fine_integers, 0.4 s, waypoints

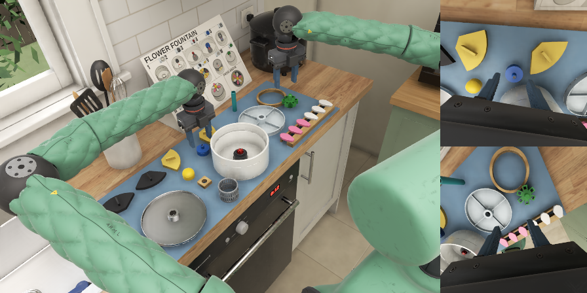R 801 -240 158, 0 0 -100, -1 -100 0, 56. L 775 97 71, 0 -1 -100, 20 -98 1, 56. Camera -57 337 799, 70 -26 -67, -42 -90 -10
80076,-24020,15783,-31388,114,77,5566,77546,9736,7142,31167,3228,3,5618

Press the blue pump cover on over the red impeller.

80067,-24015,15793,-31382,105,81,5566,77545,9588,6600,31166,3231,1,5618
